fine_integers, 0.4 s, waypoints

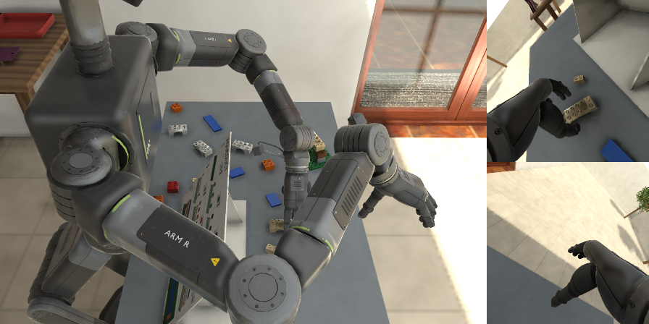R 568 -147 1046, 0 0 -100, 100 0 0, 96, tips 15 -12 123, 21 106 124, 4 106 125, -13 107 122, -28 104 102. L 395 37 807, 0 0 -100, 2 100 0, 62, tips 15 -8 124, 24 -85 125, 6 -85 125, -10 -40 66, -21 -39 59. Base. Camera 258 -676 1688, 1 73 -69, 100 -1 0
56759,-14741,104648,22183,22221,-9,9600,1495,-1203,12306,2111,10564,12424,395,10633,12532,-1254,10668,12163,-2815,10435,10223,39516,3739,80713,295,31386,8,6186,1479,-825,12393,2418,-8486,12541,607,-8536,12535,-978,-4019,6570,-2150,-3907,5918,0,0,0

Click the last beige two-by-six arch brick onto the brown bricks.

56798,-14632,104628,22217,22218,-17,9600,1492,-1200,12307,2113,10562,12425,393,10631,12533,-1256,10666,12164,-2816,10434,10224,39607,3868,80609,285,31384,12,6199,1485,-832,12395,2414,-8532,12535,654,-8532,12536,-990,-4021,6549,-2088,-3797,5785,53,-35,-7
